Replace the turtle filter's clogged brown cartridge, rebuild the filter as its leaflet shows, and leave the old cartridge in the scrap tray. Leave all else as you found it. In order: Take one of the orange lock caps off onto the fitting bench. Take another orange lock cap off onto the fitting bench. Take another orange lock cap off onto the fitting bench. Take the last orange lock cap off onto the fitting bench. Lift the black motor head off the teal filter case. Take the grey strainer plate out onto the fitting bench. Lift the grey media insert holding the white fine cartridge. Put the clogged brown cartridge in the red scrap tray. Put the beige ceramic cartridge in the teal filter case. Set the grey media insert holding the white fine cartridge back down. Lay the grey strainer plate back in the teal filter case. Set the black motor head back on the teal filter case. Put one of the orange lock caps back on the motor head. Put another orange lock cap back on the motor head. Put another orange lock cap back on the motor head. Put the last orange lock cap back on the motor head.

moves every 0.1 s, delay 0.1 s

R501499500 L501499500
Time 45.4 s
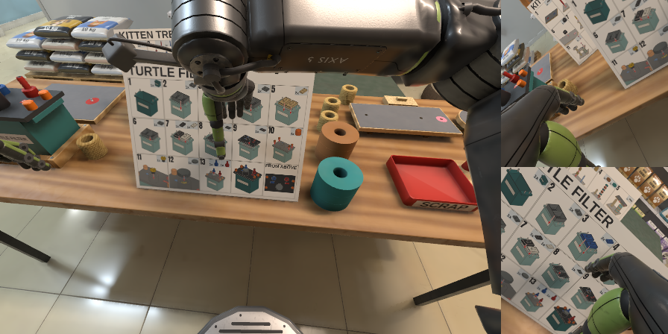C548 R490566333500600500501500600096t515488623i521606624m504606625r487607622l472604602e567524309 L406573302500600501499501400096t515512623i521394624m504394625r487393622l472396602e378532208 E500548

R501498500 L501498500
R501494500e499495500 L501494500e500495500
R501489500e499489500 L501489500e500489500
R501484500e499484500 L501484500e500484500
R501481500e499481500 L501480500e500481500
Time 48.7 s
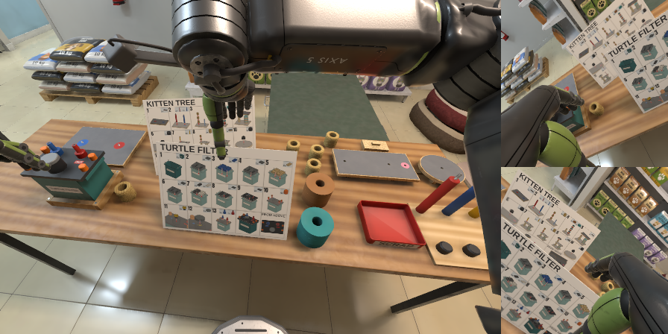C548 R490566333500600500501500600096t515488623i521606624m504606625r487607622l472604602e567524308 L406573302500600501499501400096t515512623i521394624m504394625r487393622l472396602e378532207 E500548

hold
B500502500
B500506500
B501512499
B501517498
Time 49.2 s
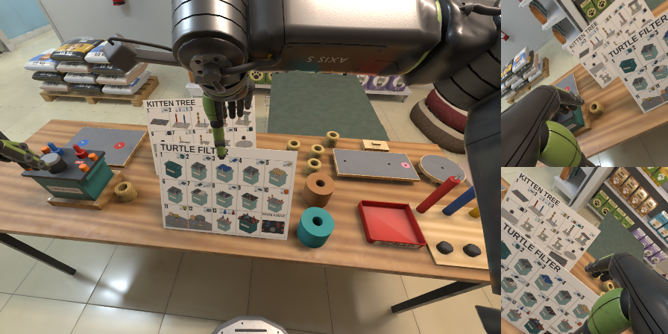C548 R490566333500600500502500600096t515488623i521606624m504606625r487607622l472604602e566524308 L406573302500600501499501400096t515512623i521394624m504394625r487393622l472396602e377532207 E500548

B501521498
B501525498
B502529498
B502533498
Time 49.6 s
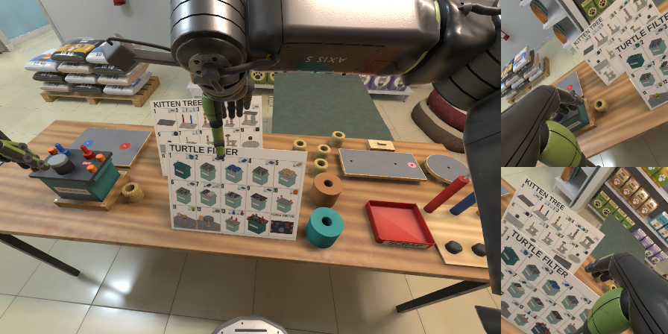C548 R490566333500600500501500600096t515488623i521606624m504606625r487607622l472604602e565524309 L406573302500600501499501400096t515512623i521394624m504394625r487393622l472396602e376532207 E500548

B502537497
L501499499 B502541497
B502545497
B502548497
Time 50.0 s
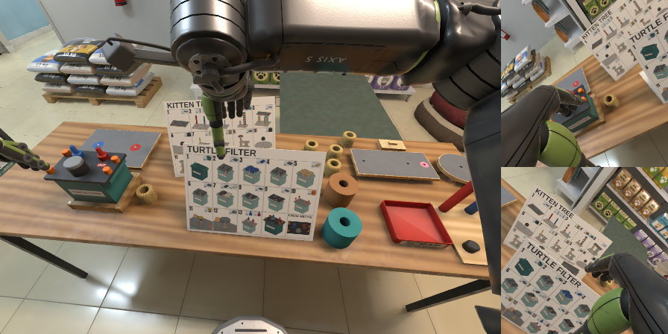C548 R490566333500600500501500600096t515488623i521606624m504606625r487607622l472604602e566524308 L406573302500600501499501400096t515512623i521394624m504394625r487393622l472396602e377532207 E500548

B502551496
B503554496
B503556496
B503558495
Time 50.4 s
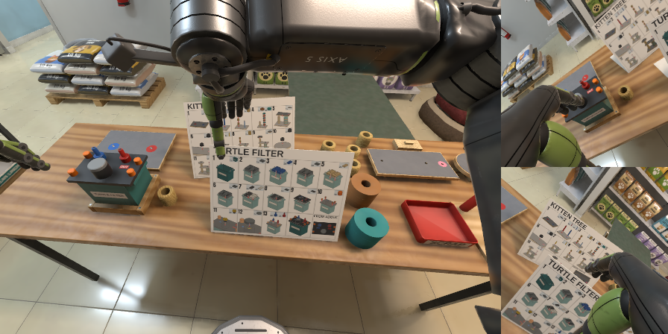C548 R490566333500600500501500600096t515488623i521606624m504606625r487607622l472604602e563524309 L406573302500600501499501400096t515512623i521394624m504394625r487393622l472396602e375532208 E500548

B503559495
B503560495
B503561496
B503563496
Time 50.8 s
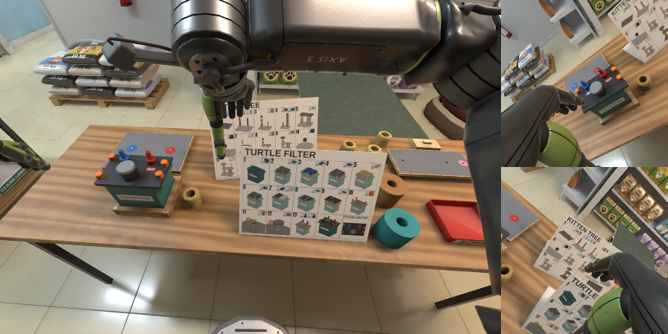C548 R490566333500600500501500600096t515488623i521606624m504606625r487607622l472604602e563524308 L406573302500600501499501400096t515512623i521394624m504394625r487393622l472396602e374532207 E500548

B504563495
B504562495
R501499499 B503562495
B503561496
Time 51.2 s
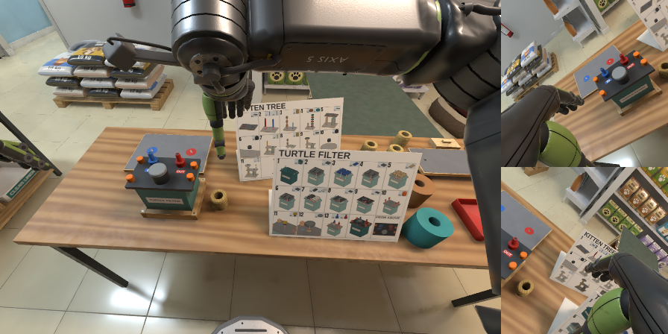C548 R490566333500600500501500600096t515488623i521606624m504606625r487607622l472604602e567524309 L406573302500600501499501400096t515512623i521394624m504394625r487393622l472396602e378532207 E500548

B503560496
B503558496
B503556495
B503554496
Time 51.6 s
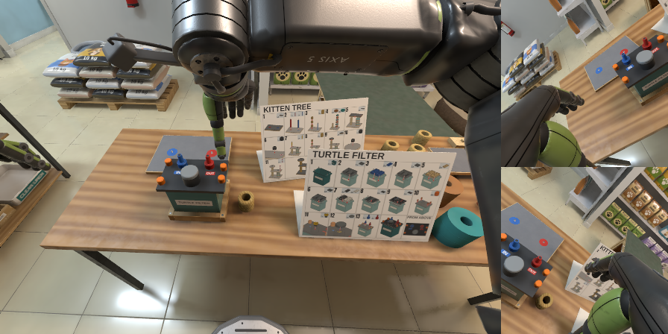C548 R490566333500600500502500600096t515488623i521606624m504606625r487607622l472604602e565524308 L406573302500600501499501400096t515512623i521394624m504394625r487393622l472396602e375532208 E500548

B503551496
B502548496
B502545496
B502542497
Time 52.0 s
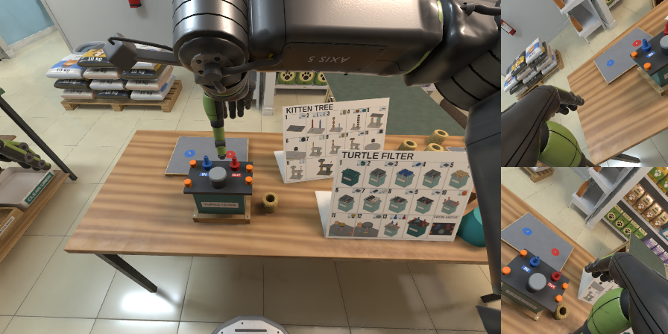C548 R491566333500600500502500600096t515488623i521606624m504606625r487607622l472604602e565524308 L407573302500600501499501400096t515512623i521394624m504394625r487393622l472396602e376532207 E500548

B502539497
B502535498
B502530498
B501526498
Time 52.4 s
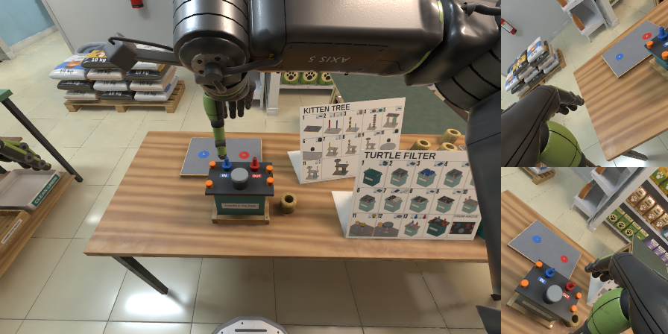C548 R491566333500600500502500600096t515488623i521606624m504606625r487607622l472604602e566524308 L407573302500600501499501400096t515512623i521394624m504394625r487393622l472396602e377532208 E500548

B501522498
B501517499
B501512499
B500508499
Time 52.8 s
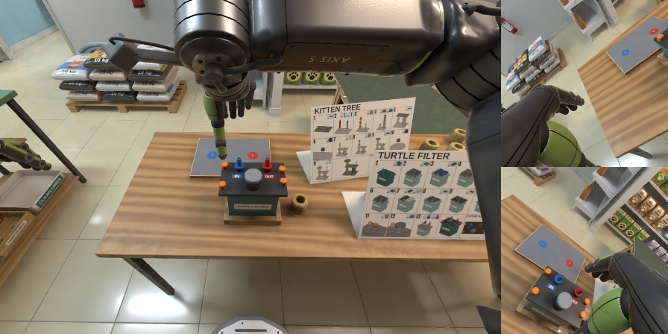C548 R491566333500600500502500600096t515488623i521606624m504606625r487607622l472604602e568524308 L407573302500600501499501400096t515512623i521394624m504394625r487393622l472396602e378532207 E500548

hold
hold
hold
hold
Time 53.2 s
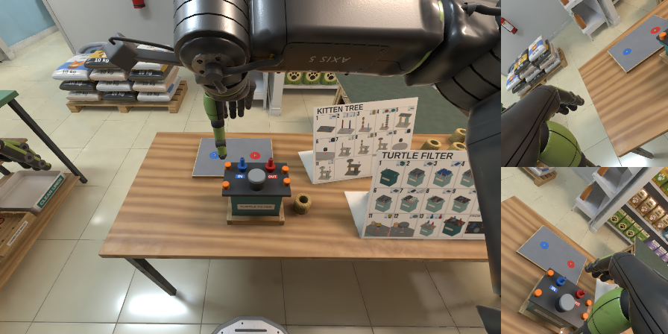C548 R491566333500600500502500600096t515488623i521606624m504606625r487607622l472604602e568524308 L407573302500600501499501400096t515512623i521394624m504394625r487393622l472396602e378532207 E500548

hold
hold
E500504
E499513
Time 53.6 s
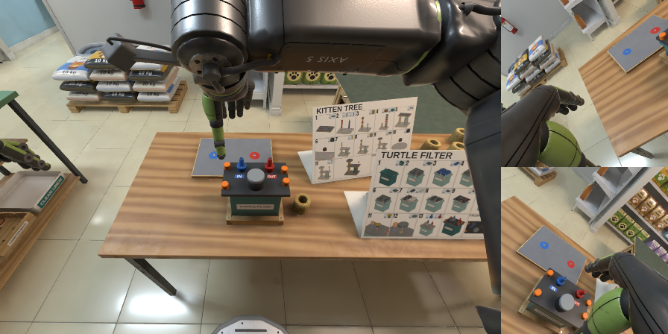C548 R490566333500600500501500600096t515488623i521606624m504606625r487607622l472604602e567524308 L406573302500600501499501400096t515512623i521394624m504394625r487393622l472396602e378532207 E500548

E498519
E498517
hold
hold
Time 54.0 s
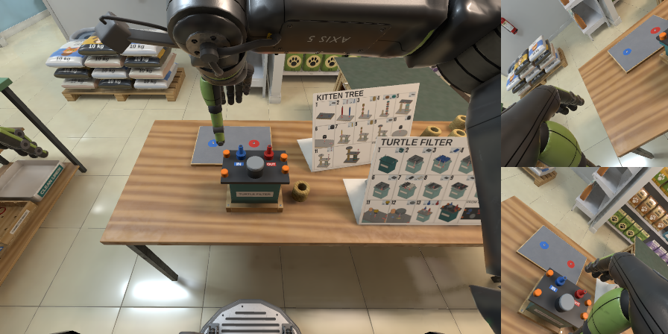C551 R490565333500600500501500600096t515488623i521606624m504606625r487607622l472604602e566523309 L406572302500600501500501400096t515512623i521394624m504394625r487393622l472396602e378531207 E500552

hold
hold
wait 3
Lr500502500
Li501500500m501500500r500520501l501508504
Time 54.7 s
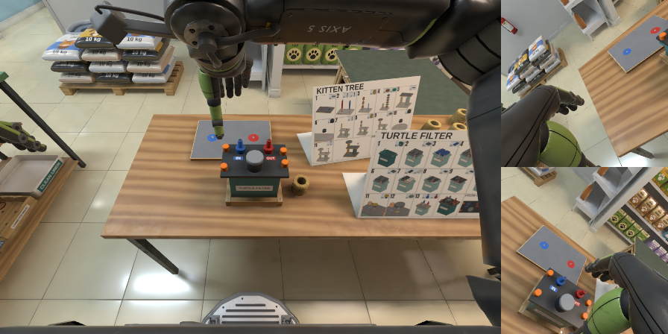C552 R489564333500600500501500600096t515488623i521606624m504606625r487607622l472604602e566523310 L406572302500600501500501400096t515512623i521394624m504394625r487393622l472396602e378531207 E500552

Li502500500r501552487l503537506
Lm502500500r502563458l507561486
Li502500500r502543447l506554460
Lr502515460l505528455
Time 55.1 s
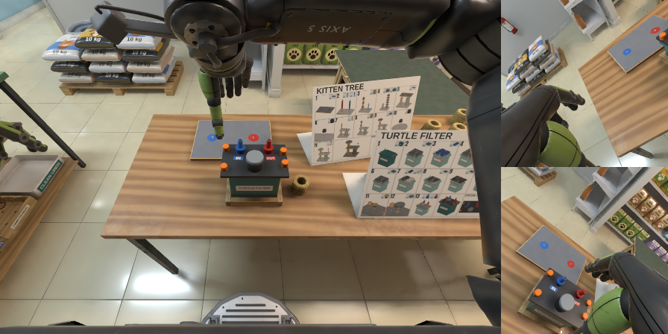C552 R489564333500600500501500600096t515488623i521606624m504606625r487607622l472604602e566523310 L406572302500600501500501400096t515512623i523395624m506394625r489459584l478457590e378531207 E500552

Lr501501486l501504473
Lr500500498l500500491
Lr500500498
Rr500499500 Ll500500498
Ri501500500m501500500r500480501l501492504
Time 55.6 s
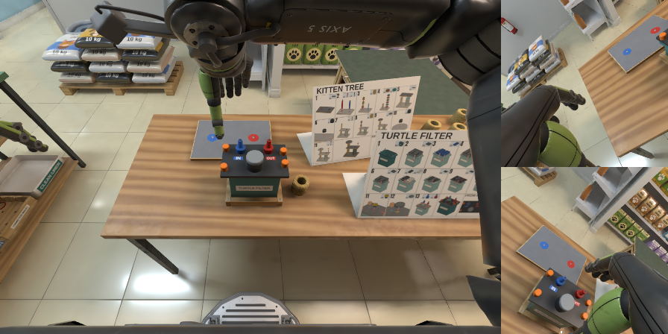C552 R489564333500600500501500600096t515488623i521606624m504606625r487606622l472604602e566523310 L406572302500600501500501400096t515512623i524395624m506394625r490460568l479462562e378531207 E500552

Ri502500500m502500500r501448487l503463506 Lr500500498l500500498
Rr502437457l507439486 Ll500500498
Ri502500500r502457447l506446460
Rr502485460l505472455
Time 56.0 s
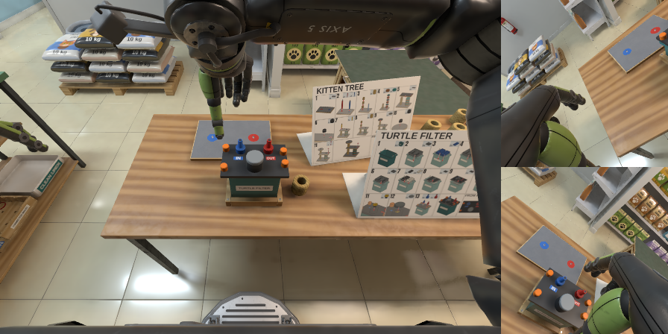C552 R489564333500600500501500600096t515488623i523605624m506606625r489541584l478543590e566523310 L406572302500600501500501400096t515512623i524395624m506394625r490460566l478461560e378531207 E500552

Rr501499486l501496473
Rr500500498l500500491
Rr500500498
Rr500501497l500500498 L502499500
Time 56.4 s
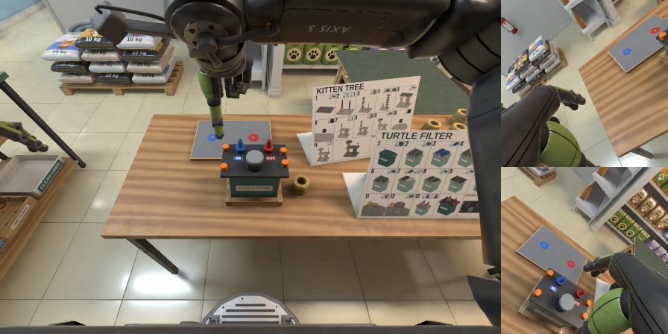C552 R489564333500600500501500600096t515488623i524605624m506606625r490540569l479538563e566523310 L406572302500600501500501400096t515512623i524395624m506394625r490460566l478461560e378531207 E500552

Rr500500498 L502500502500501499500
Rr500500499l500500498 L503502506501501498500e495508509
Rr500500499l500500498 L503504510501501497500e491514513
L505505514501502497500e489517519
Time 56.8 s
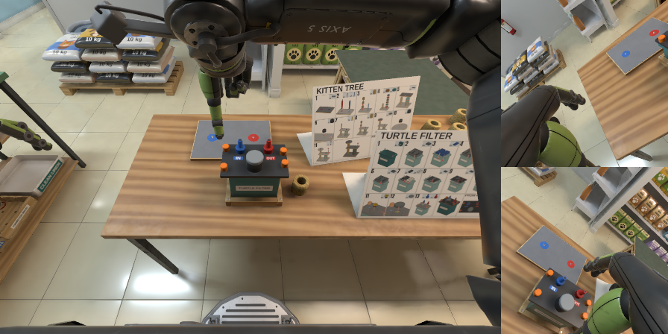C552 R489564333500600500501500600096t515488623i524605624m506606625r490540567l479539561e566523310 L406573305502600501499502400096t515512623i524395624m506394625r490460566l478461560e377532209 E500552

L507506519501503496500e488519524
L510508522501504496500e488521529
L513509525501504496500e489522534
L516511528500505496500e490524539
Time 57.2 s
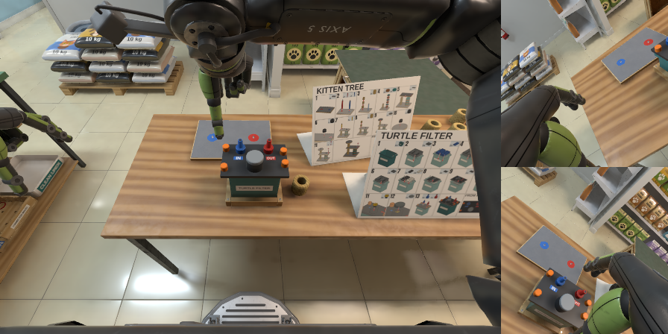C552 R489564333500600500501500600096t515488623i524605624m506606625r490540566l478539560e566523310 L410577315509600502494503400096t515512623i524395624m506394625r490460566l478461560e371543223 E500552

L520512530500506496500e493525545
L525512532500506497500
L530511533500506498500
L534511532500507499500e504520553
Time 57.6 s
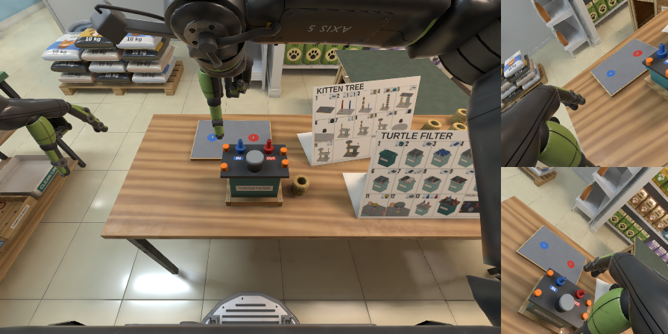C552 R490564333500600500501500600096t515488623i524605624m506606625r490540566l478539560e566522309 L419582327514599500486502401096t515512623i524395624m506394625r490460566l478461560e369551237 E500552

L538510531501507500500e509516552
L541509530501507502500e513512552
L543508527500508503500e518510553
L543506524500508503500e520507548
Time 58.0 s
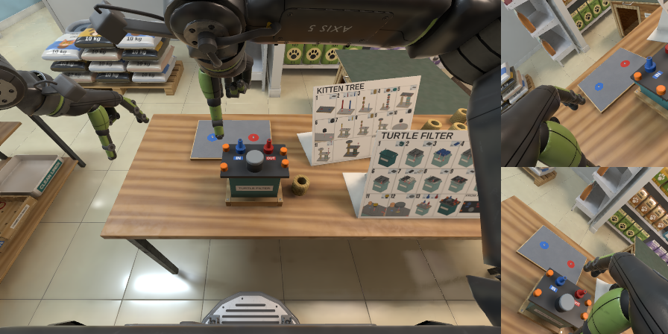C552 R490564333500600500501500600096t515488623i524605624m506606625r490540566l478539560e566522309 L435586341513599498475501403096t515512623i524395624m506394625r490460566l478461560e372558260 E500552

L543505521501507503500e522505544
L541503518502506504500e523502539
L538502514502506505500e523500535
L534501512502505504500e521498529
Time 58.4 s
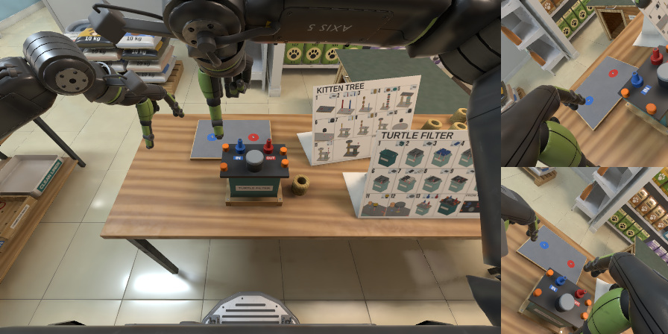C552 R489564333500600500501500600096t515488623i524605624m506606625r490540566l478539560e566522309 L454589351506600498464500407096t515512623i524395624m506394625r490460566l478461560e384560283 E500552

L529502508502504504500
L524499506502504503500
L518499504502503503500
L511500502
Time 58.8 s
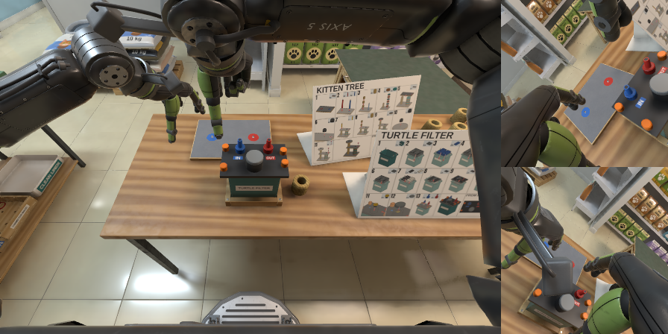C552 R489564333500600500501500600096t515488623i524605624m506606625r490540566l478539560e566522309 L464590354501600499459500409096t515512623i524395624m506394625r490460566l478461560e391559292 E500552

L505499500
hold
hold
hold
hold
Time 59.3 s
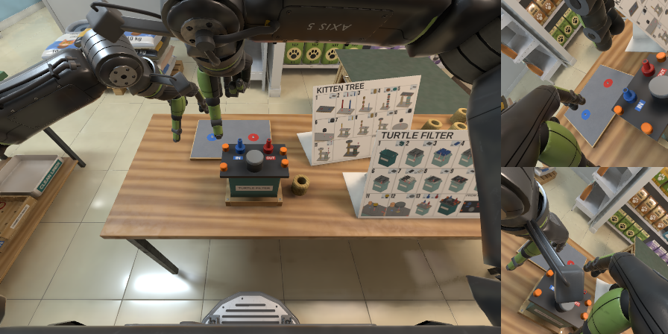C552 R489564333500600500501500600096t515488623i524605624m506606625r490540566l478539560e566522309 L465590354500600500459500409096t515512623i524395624m506394625r490460566l478461560e392559292 E500552

L502498498
L502498497
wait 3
R501499498
R500501497498500502500
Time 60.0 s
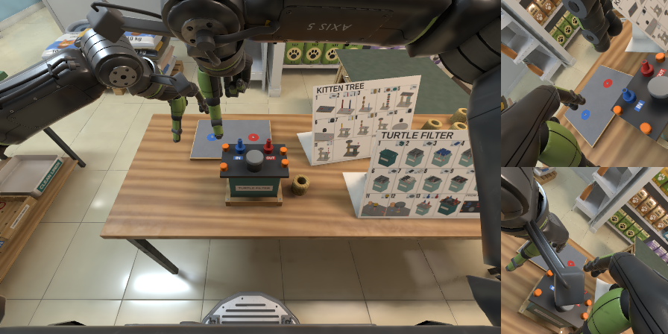C552 R489564333500600500501500600096t515488623i524605624m506606625r490540566l478539560e566522309 L465589354500600500458500409096t515512623i524395624m506394625r490460566l478461560e392559292 E500552

R498503494495500504500e503502501
R496505491492500507500e505502501
R493506487490500510500e507504501
R490508483487501512500e508507502
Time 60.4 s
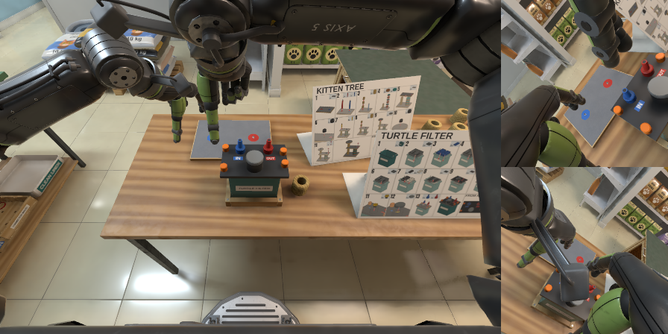C552 R487567329490599489500511599096t515488623i524605624m506606625r490540566l478539560e568524309 L465590354500600500459500409096t515512623i524395624m506394625r490460566l478461560e392559292 E500552

R488507479483501515500e509508502
R486504476480502518500e512508501 L501498499
R484501473477504520500e513510501
R483495471473506522500e514512501
